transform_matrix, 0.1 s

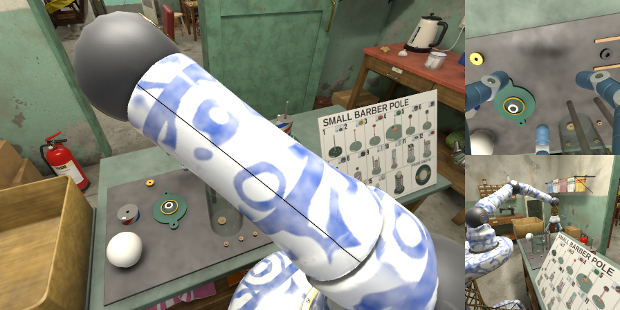R 607 -7 132, 0 -1 -100, -81 -58 0, 84, tips 0 -50 146, 43 25 147, -44 25 146. Base. Camera 101 181 589, 61 -44 -66, -59 -80 -1
matrix: 0.580 -0.815 0.002 0.607 -0.815 -0.580 -0.006 -0.007 0.006 0.001 -1.000 0.132; gripper: 0.084; thumb: 0.000 -0.050 0.146; index: 0.043 0.025 0.147; middle: -0.044 0.025 0.146
base: 0.000 0.000 0.000

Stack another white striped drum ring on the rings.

matrix: 0.608 -0.794 0.002 0.605 -0.794 -0.608 -0.006 0.050 0.006 0.002 -1.000 0.115; thumb: 0.000 -0.051 0.146
